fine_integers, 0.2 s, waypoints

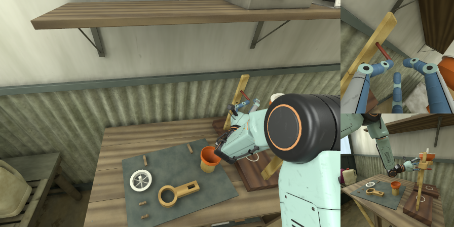R 648 41 310, 92 -33 21, -37 -92 16, 25, tips 0 -18 147, 19 11 147, -19 11 147. Base. Head 16 43. Camera 52 233 738, 70 20 -68, 28 -96 0
64822,4062,31003,17521,-1631,21094,2540,0,-1765,14666,1925,1121,14670,-1908,1128,14678,0,0,0,2814,7490

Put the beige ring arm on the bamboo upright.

64793,4105,30957,17500,-1659,21078,2500,0,-1816,14724,1901,1121,14672,-1933,1154,14690,-14,33,0,2815,7515
